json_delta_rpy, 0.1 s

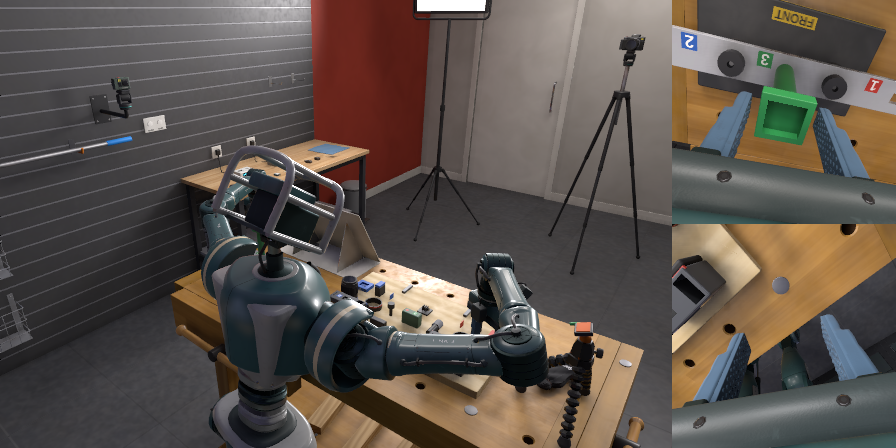R 417 -313 226, 0 0 -100, -31 -95 0, 64. L 418 669 204, -1 1 -100, 17 -98 -1, 56. Base. Camera -499 -788 969, 61 68 -40, 74 -67 -1

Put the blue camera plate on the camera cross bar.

{"left": {"position": {"x": 1.4, "y": -2.7, "z": 11.5}, "grip": 0.59}}
